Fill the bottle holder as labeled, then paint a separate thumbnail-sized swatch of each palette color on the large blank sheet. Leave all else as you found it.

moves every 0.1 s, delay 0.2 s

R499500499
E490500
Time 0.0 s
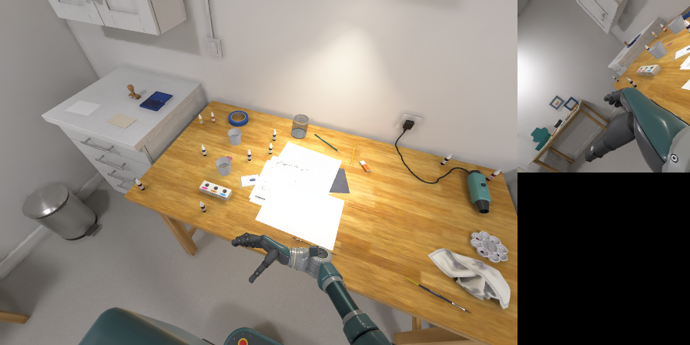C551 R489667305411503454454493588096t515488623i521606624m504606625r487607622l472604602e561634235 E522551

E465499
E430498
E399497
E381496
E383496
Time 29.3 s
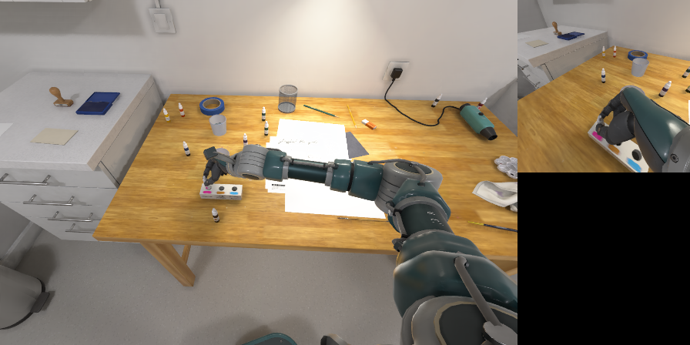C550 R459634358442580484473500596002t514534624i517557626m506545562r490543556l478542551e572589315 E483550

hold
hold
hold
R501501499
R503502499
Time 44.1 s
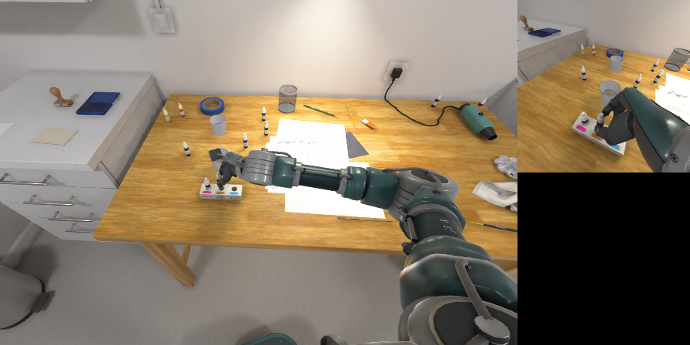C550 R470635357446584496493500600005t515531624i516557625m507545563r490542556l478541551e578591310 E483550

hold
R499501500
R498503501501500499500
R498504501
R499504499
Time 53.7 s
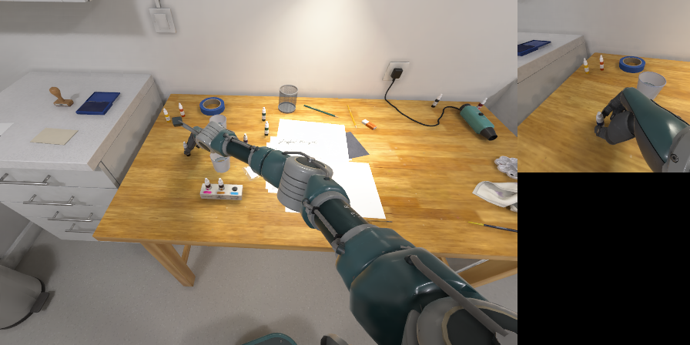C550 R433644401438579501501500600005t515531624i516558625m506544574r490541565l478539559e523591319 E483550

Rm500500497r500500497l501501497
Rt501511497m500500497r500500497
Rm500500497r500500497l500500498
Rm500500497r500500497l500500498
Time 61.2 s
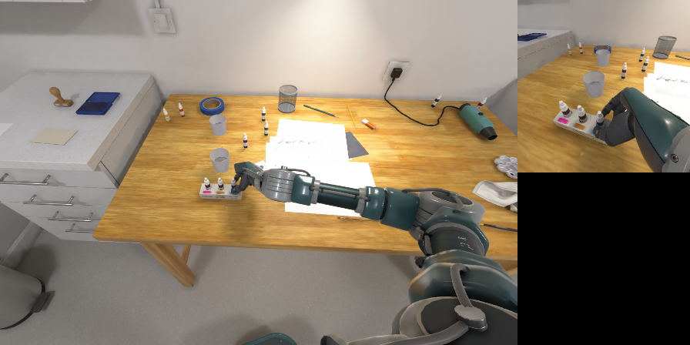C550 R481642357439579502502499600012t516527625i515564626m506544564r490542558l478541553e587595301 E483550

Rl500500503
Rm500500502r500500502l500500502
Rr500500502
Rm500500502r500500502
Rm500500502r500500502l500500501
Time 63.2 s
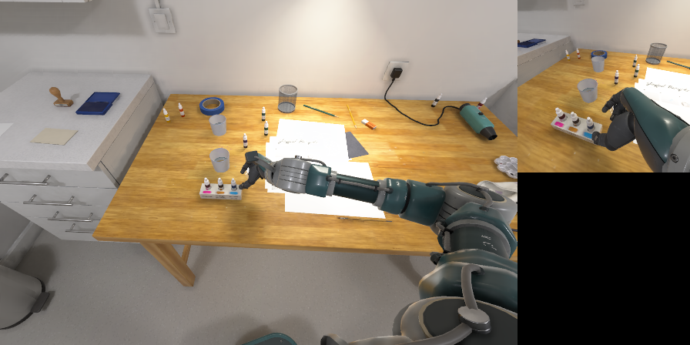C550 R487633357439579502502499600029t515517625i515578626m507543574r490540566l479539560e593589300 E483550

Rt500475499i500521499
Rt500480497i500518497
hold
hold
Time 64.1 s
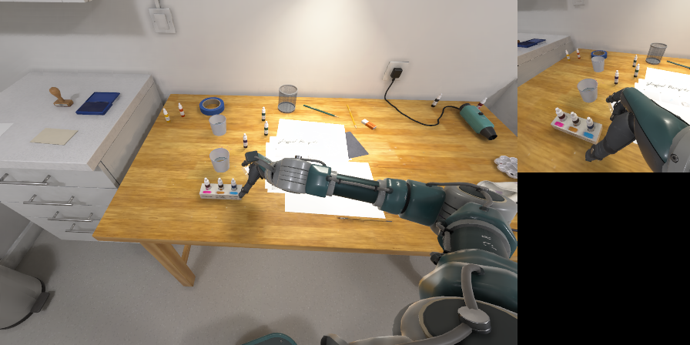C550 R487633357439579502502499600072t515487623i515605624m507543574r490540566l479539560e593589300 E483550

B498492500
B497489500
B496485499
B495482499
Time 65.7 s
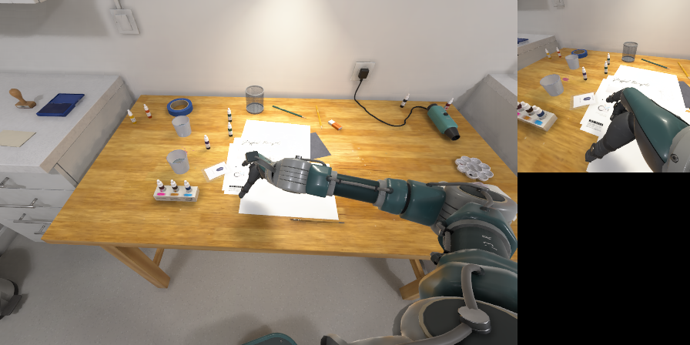C550 R488633357439579502502499600072t515488623i515605624m507543574r490540566l479539560e596589300 E483550

B486448499
B486446498
B485444498
B485443498
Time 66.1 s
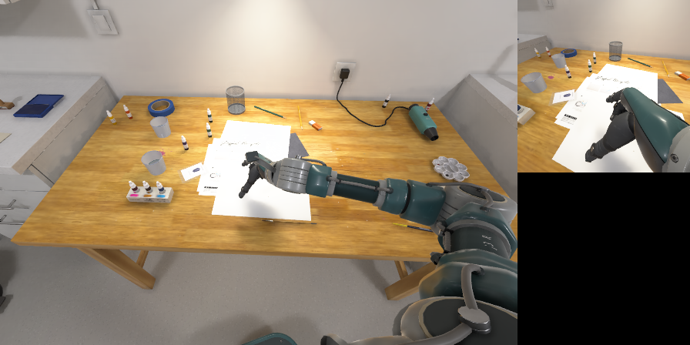C550 R487633357439579502502499600072t515488623i515605624m507543574r490540566l479539560e594589300 E483550

B485442499
B485441499
B484440499
B484440499
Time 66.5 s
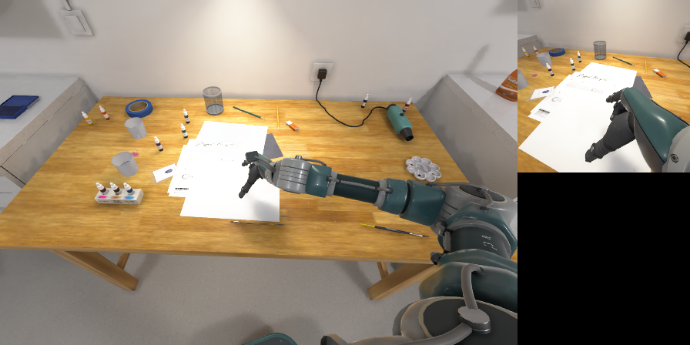C550 R487633357439579502502499600072t515488623i515605624m507543574r490540566l479539560e597589300 E483550

B484439499
B484438498
B484438498
B484439498
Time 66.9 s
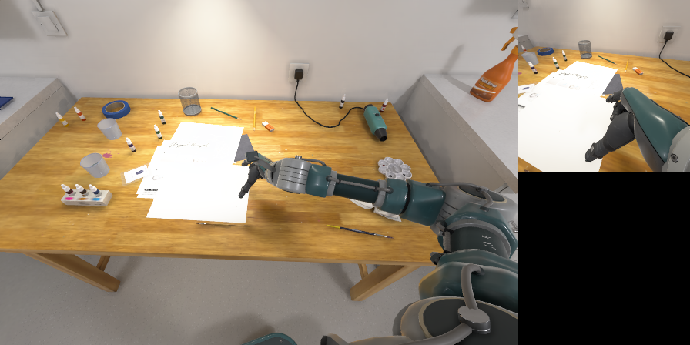C550 R487633357439579502502499600072t515488623i515605624m507543574r490540566l479539560e594589300 E483550

B484439499
B484439499
B485440499
B485441498
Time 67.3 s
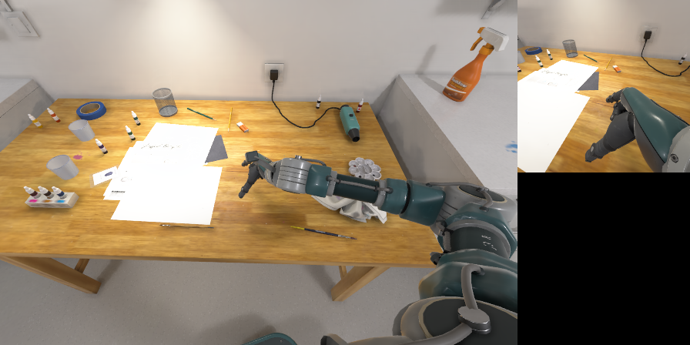C550 R487633357439579502502499600072t515488623i515605624m507543574r490540566l479539560e597589300 E483550

B485442499
B485443499
B485444499
B485445498
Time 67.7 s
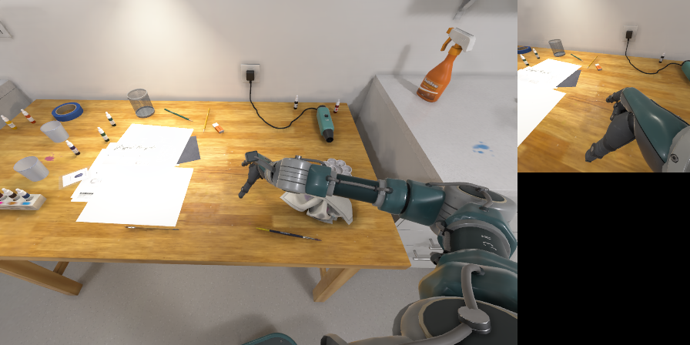C550 R487633357439579502502499600072t515488623i515605624m507543574r490540566l479539560e593589300 E483550

B486447499
B487450499
B488452499
B488454499
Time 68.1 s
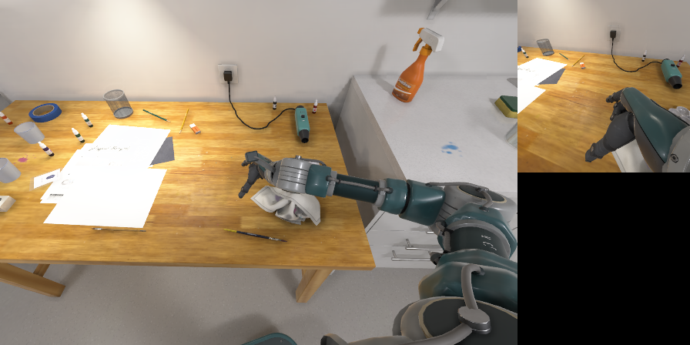C550 R487633357439579502502499600072t515488623i515605624m507543574r490540566l479539560e596589300 E483550

B488456499
B489458499
B490461499
B491463499
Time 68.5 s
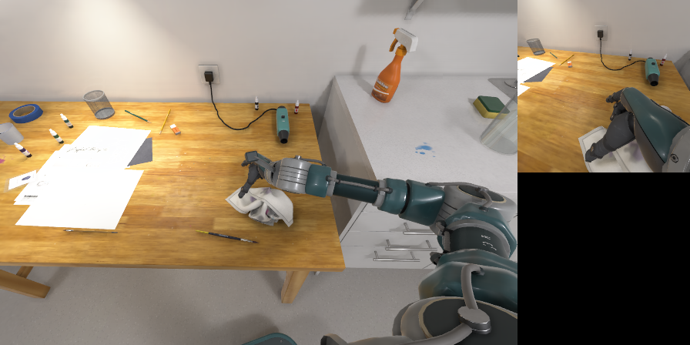C550 R487633357439579502502499600072t515488623i515605624m507543574r490540566l479539560e595589300 E483550

B491466499
B492469499
B493473500
B494476500
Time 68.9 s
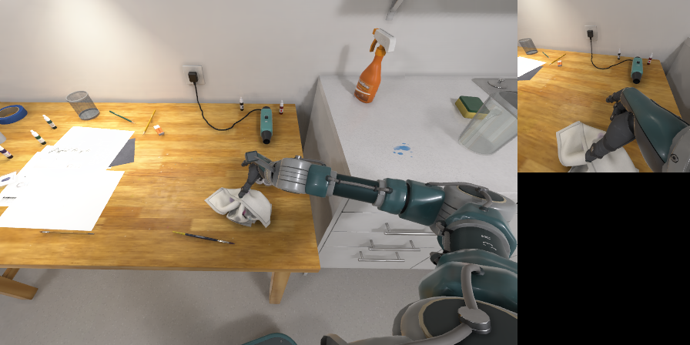C550 R487633357439579502502499600072t515488623i515605624m507543574r490540566l479539560e593589300 E483550

B494479500
B495482499
B496485499
B497488499
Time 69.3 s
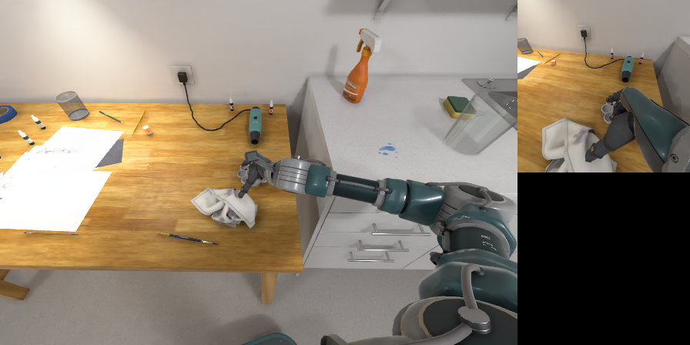C550 R487633357439579502502499600072t515488623i515605624m507543574r490540566l479539560e594589300 E483550

B498492500
B499495500
hold
hold
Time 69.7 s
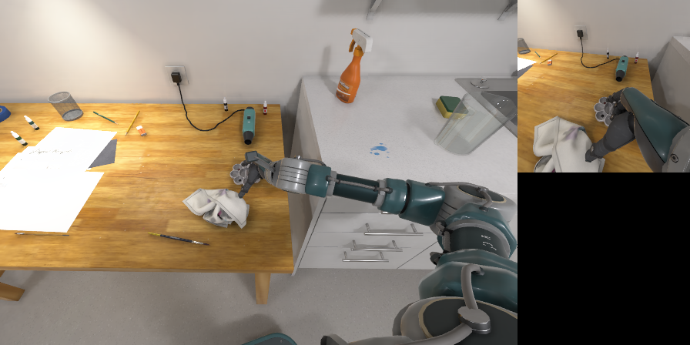C550 R487633357439579502502499600072t515488623i515605624m507543574r490540566l479539560e593589300 E483550

hold
R498499498500498500500t500504501i500496501
R497499497500495499500t500510502i500490502
R496500497501493499500t500513501i500489501
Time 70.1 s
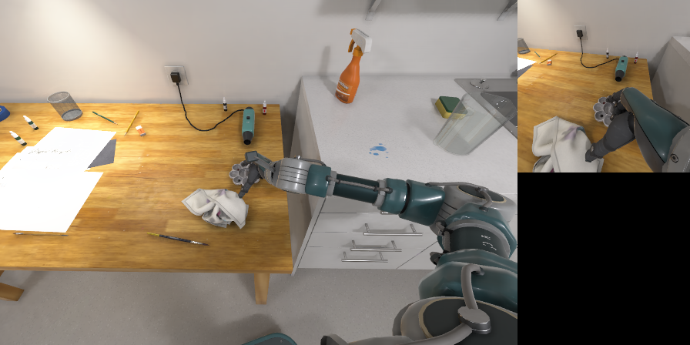C550 R487633357439579502501499600071t515488623i515605624m507543574r490540566l479539560e593589300 E483550

R495500496501492499500t500512499i500487496
R493500494501489498500t500510494i500489491
R490499494501486498500t500510488i501488485
R488500493501484497500t500511484i501489486
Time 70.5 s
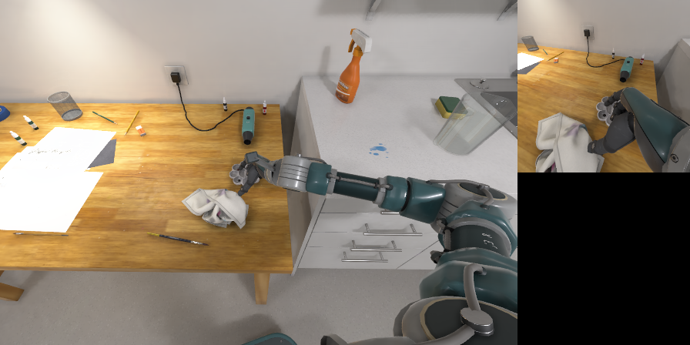C550 R485633355441580495489498599045t515504623i515587621m507543574r490540566l479539560e593587301 E483550

R487500492500482497500t501510487i501489491
R487500491501480497500t501512493i501490497
R487499492501480497500t501511498i501490500
R487500491501480497500t501511499i500495500
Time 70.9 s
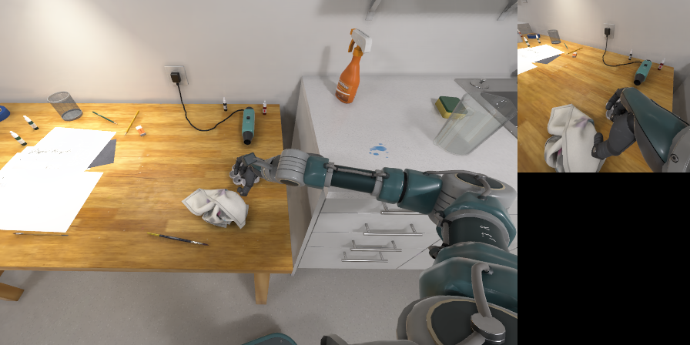C550 R481633352447583482465498594025t516518607i517572608m507543574r490540566l479539560e591583305 E483550

R487499491501480497500t501507500i501495500
R487500491501480497500t500496499i501498499e487489514
R486500491501480497500t500495500i500498500
R485500490502480498500t501500500
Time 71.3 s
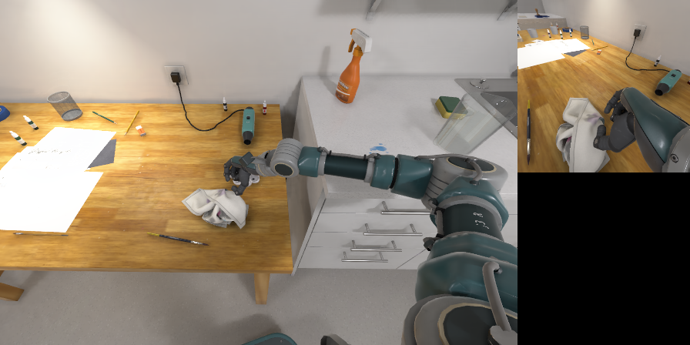C550 R477634349456585471443498582011t517528606i517566608m507543574r490540566l479539560e586578311 E483550

R485500489502480498500t500503500
R486500489502480498500t500504500
R486500490503480498500t499501499i500498499
R486500490503480499500t500503499i501496498m500500499r500500498l500500498
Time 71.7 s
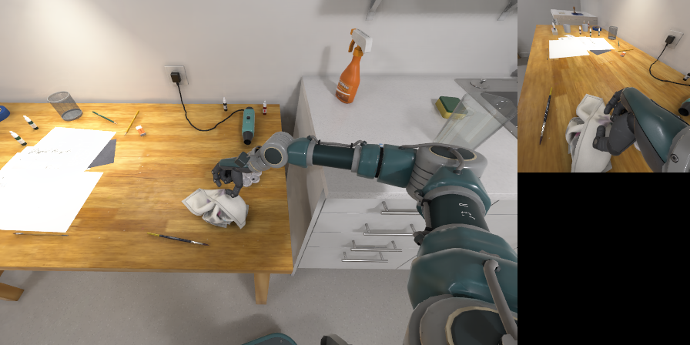C550 R471634345470587461420499560012t517527606i517565608m507543574r490540566l479539560e579579315 E483550

R486500490503480500500t501500500i500499500m500500501r500500501l501500500
R486500490503480500500t500502500i500498500m499500500r500500499l500500499
R486500490504480500500t500501501i499502501m500500501r500500501l500500501
R487500489504480499500
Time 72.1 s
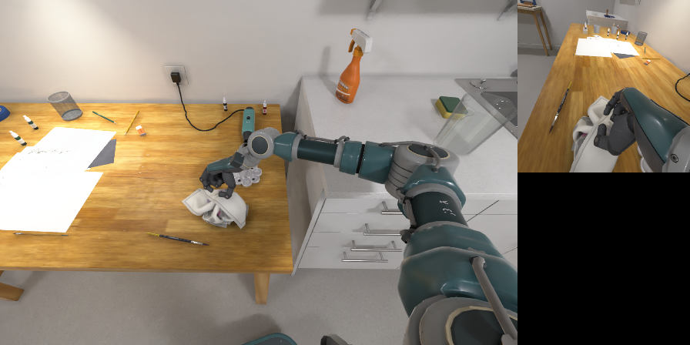C550 R466634341482589458407498536009t518529606i518563607m506543574r490540566l479539559e571581318 E483550

R487500489503481499500e477501508
R487500490503481500500i500501500e476500508
R486501490503480500500
R486500490504480500500
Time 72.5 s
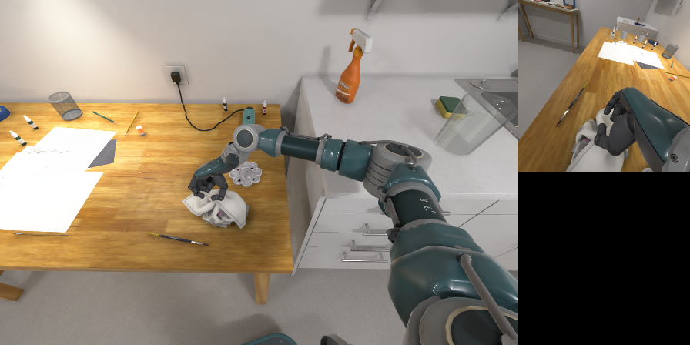C550 R462635337492591459401497512009t517530607i518564608m507543574r490540566l479539559e562582321 E483550

R486500489504480499500
R487500489503480499500
R487500489503480499500
R486500489503481500500
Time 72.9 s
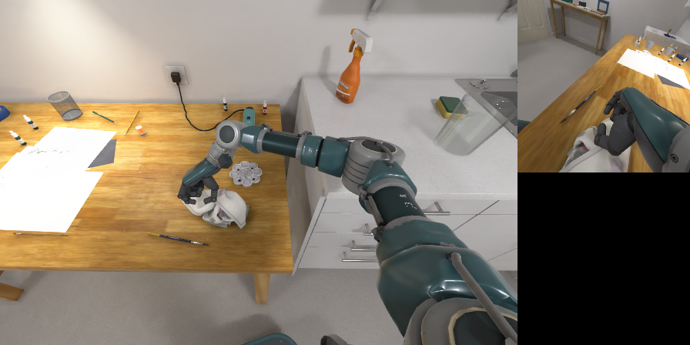C550 R457635333505593464402498480009t517530607i518565608m507543574r490540566l479539560e551583324 E483550

R486500489503481500500
R487500488503480501500
R487500488503480501500e471496501
R487501488503480502500e471497500
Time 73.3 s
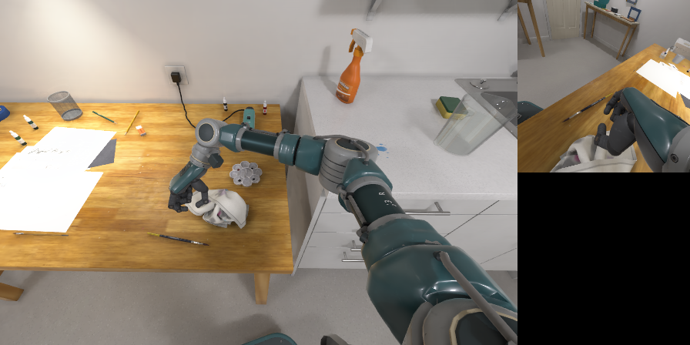C550 R452635330514594470411499454009t517530607i518565608m507543574r490540566l479539560e539583325 E483550

R487500489503480502500e471497499
R487500489502480502500e471498497
R487500489502481502500e471497497
R487501489502481503500
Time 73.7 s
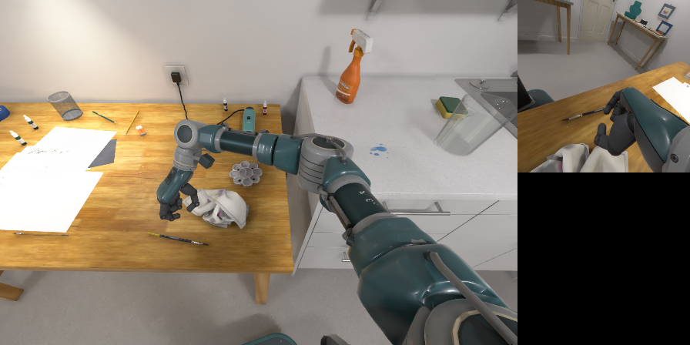C550 R447636326519596478427499431009t517530607i518565608m507543574r490540566l479539560e528582324 E483550

R488501489502480503500
R488500489502480502500
R488500488502480502500
R488500488502481503500
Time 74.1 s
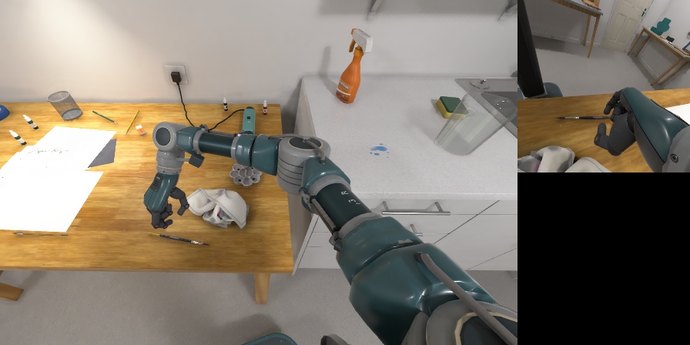C550 R443636322520597485446498416009t517530607i518565608m507543574r490540566l479539560e517581322 E483550

R489502489502482503500
R490508491502484502500
R492515492502487501500
R495519494501492501500
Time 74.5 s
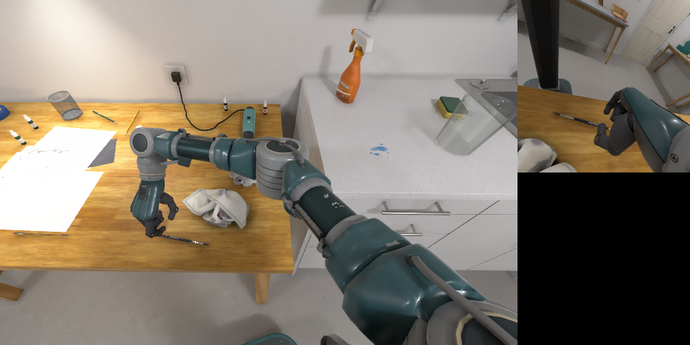C550 R438637319519598494473499404009t517530607i518565608m507543574r490540566l479539560e508580319 E483550

R498520497501496500500
R500517499
R500513499e495502496
R500507499
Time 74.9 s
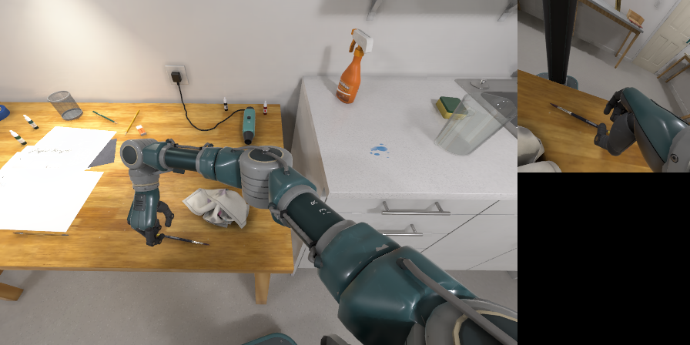C550 R437645317519598496480500402009t517530607i518565608m507543574r490540566l479539560e503583316 E483550

hold
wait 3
R501499499
hold
R501500499
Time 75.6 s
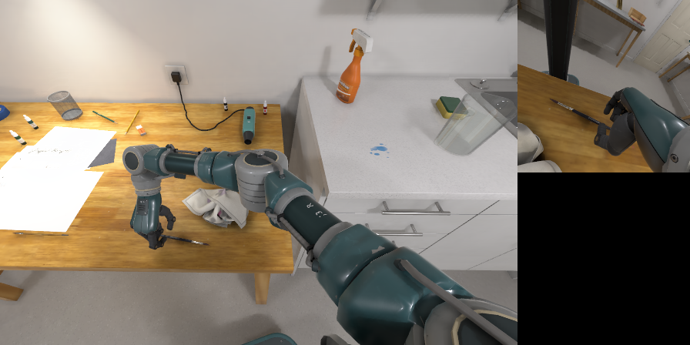C550 R437647317519598496480500402009t517530607i518565608m507543574r490540566l479539560e503583316 E483550

hold
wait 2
R501500499
R502502499500501501500
R503504499500502501500
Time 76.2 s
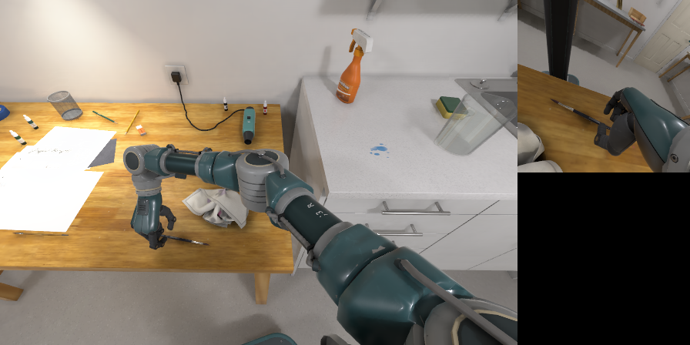C550 R437647318519598496480500402009t517530607i518565608m507543574r490540566l479539560e503583316 E483550

R504505498499503500500
R503505498
R501506499500501500500
R500506499
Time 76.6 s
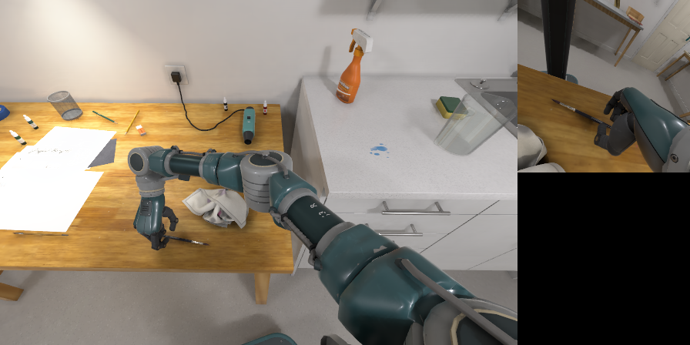C550 R439649317519598495477499403009t517530607i518565608m507543574r490540566l479539560e505585316 E483550

R500506499
R500506499
R500506499
R500505499
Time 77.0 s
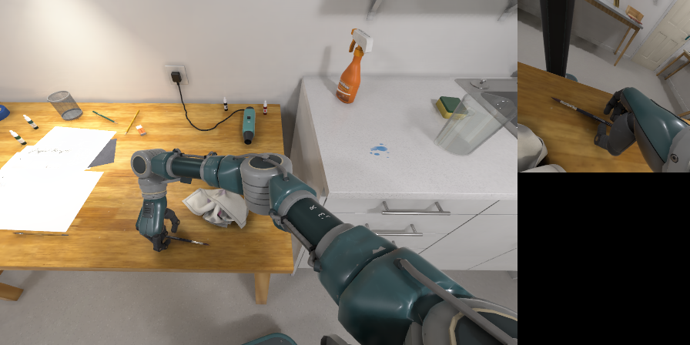C550 R439652317518598495477500403009t517530607i518565608m507543574r490540566l479539560e504586315 E483550

R500504499
R500504498
R500504498
R500499499
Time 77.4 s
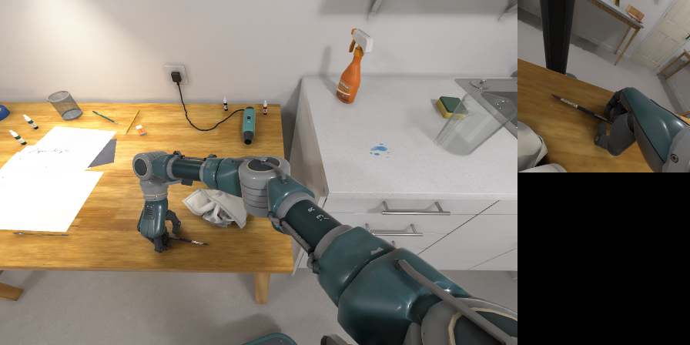C550 R438654318518598495477500403009t517530606i518565608m507543574r490540566l479539560e504587315 E483550

Rt500499500
hold
hold
hold
hold
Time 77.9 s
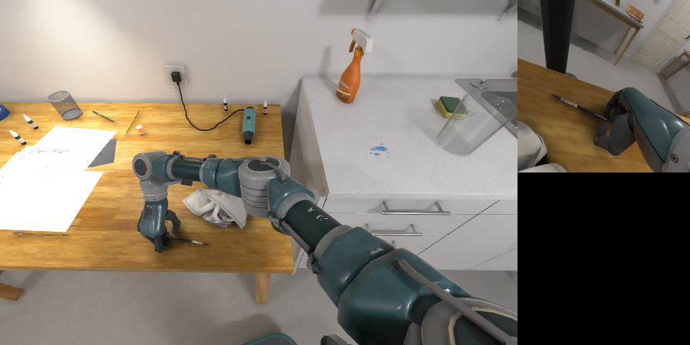C550 R438653318518598495477500403010t518529606i518565608m507543574r490540566l479539560e504587315 E483550

R501500498t500503500i500497500
Rt500505500i500495500
hold
Ri501495500
Rt500502500i501495500
Ri501495500
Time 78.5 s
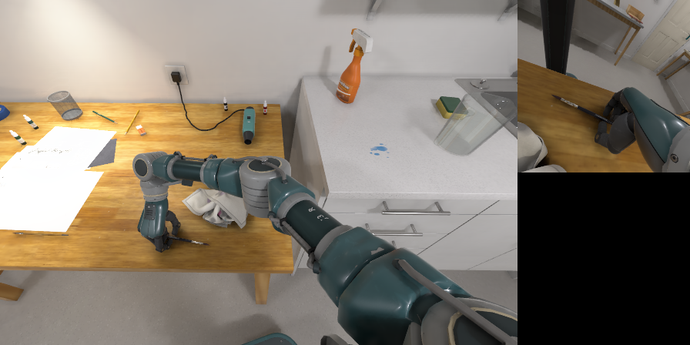C550 R439654317518598495477500403002t518534606i518559608m507543574r490540566l479539560e504587315 E483550

Rt500502500i500495500
Rt500503500i500495500
Rt500503500i499500500
R500501499t500500499i500499499
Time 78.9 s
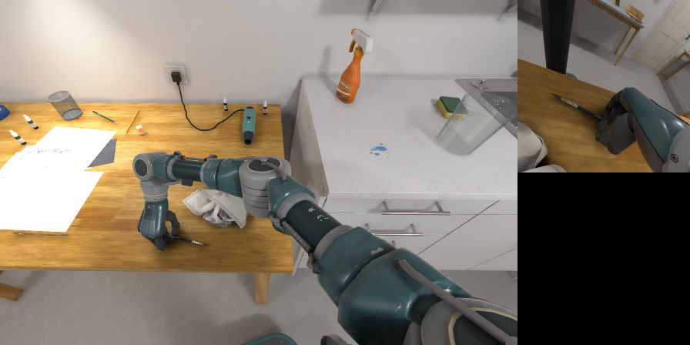C550 R439653317518598495477500403000t518536607i519554608m507543574r490540566l479539560e504587315 E483550

Rt501502498i501497497m500500497r500500497l500500498
R500502499l501500497
Rt500503499i501496498m500500497r500500497
R500502499m500500497r500500497l501501497
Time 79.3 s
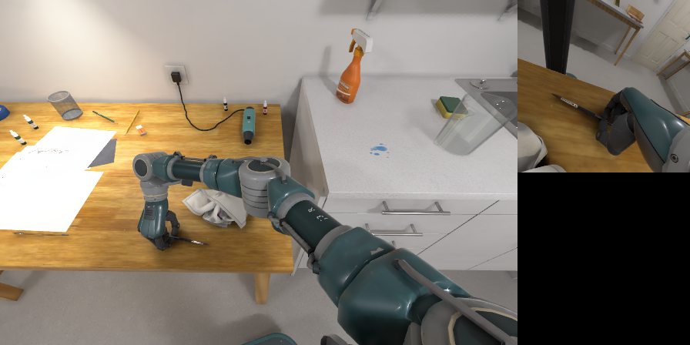C550 R439654318518598495477500403000t518536605i519554607m507543572r490540564l479539558e504587315 E483550

Rm500500497r500500497
Rm500500497r500500497l500500498
Ri500497499m500500497r500501497l500500498
hold
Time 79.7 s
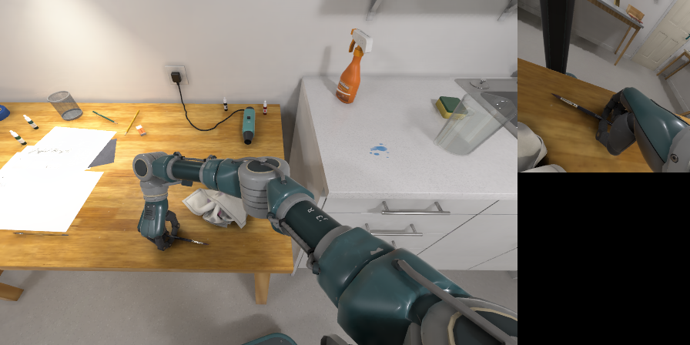C550 R438654318518598495477500403000t518536605i519553607m507543568r490540560l479540555e503587315 E483550

Rm500500497l500501498
hold
Rm500501498r500501499l500501499
R500500499
R500499499
R500498499
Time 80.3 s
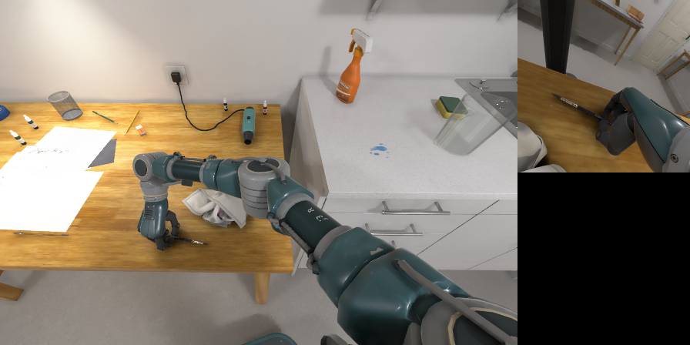C550 R438654318518598495477500403000t518536605i519553607m507544564r490542558l478541552e503587315 E483550

R500495499
R500492499
R500488499
R500486499
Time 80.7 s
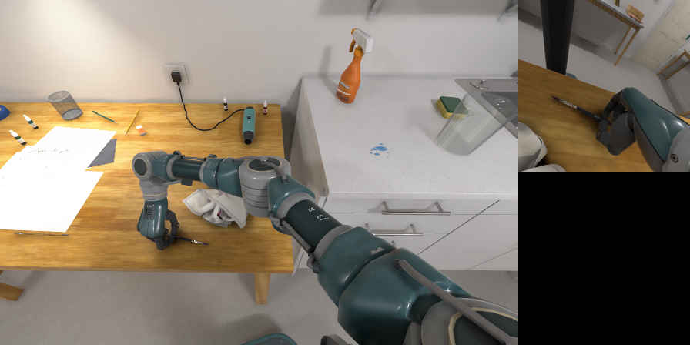C550 R438652317518598495477500403000t518536606i519553608m507544564r490542558l478541552e504586315 E483550

R501482500
R502479502500501501500
R506474507501504503500
R509469514502508506500
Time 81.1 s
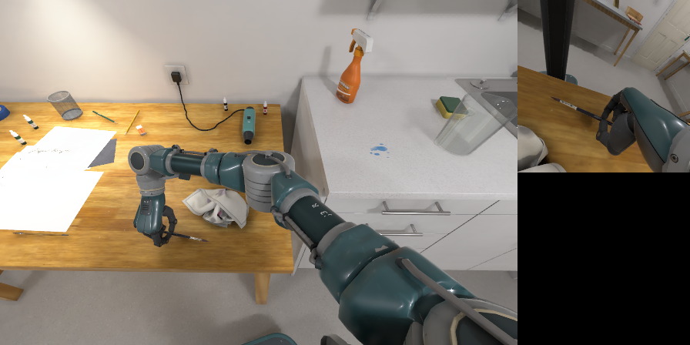C550 R439644318517598495476500403000t518536606i519553608m507544564r490542558l478541552e507584317 E483550

R514466521504512508500e539487518
R516466525505514509500e544485517
R518471528507515509500
R518476529508515509500
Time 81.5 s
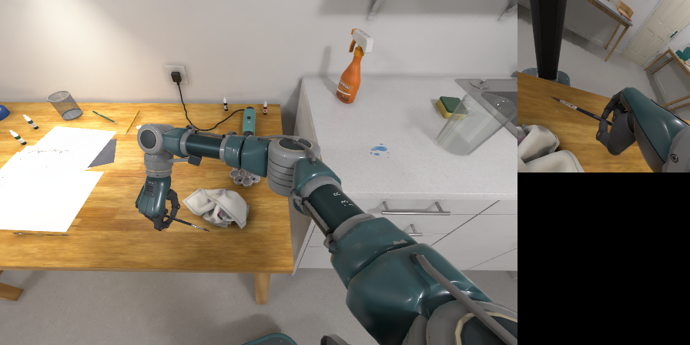C550 R444631327506600499460502408000t517536606i519553608m507544564r490542558l478541552e521579324 E483550

R518483528510515508500
R517487527511515508500
R516490527511514507500
R516490527510514507500
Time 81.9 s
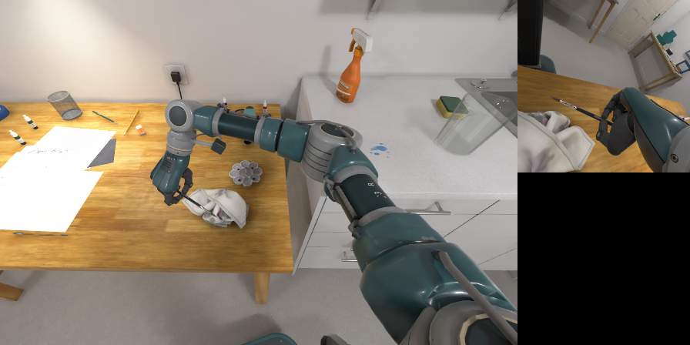C550 R450625338496599511444507418000t518536606i519553608m507544564r490542558l478541552e538576327 E483550

R516490526510515507500
R516490525511515508500e533495497
R516490525511515508500
R516491526511514507500
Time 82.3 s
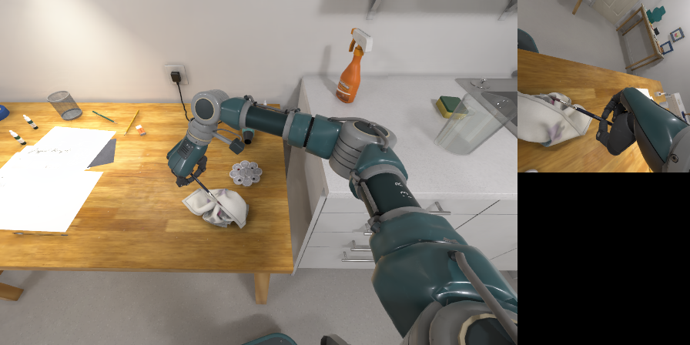C550 R457620351489595529425511435000t518536606i519553608m507544564r490542558l478541552e552574326 E483550

R515492526511514507500
R515491526511515507500
R515490525511515507500t500503499i501496498r499501500
R515490525511515507500
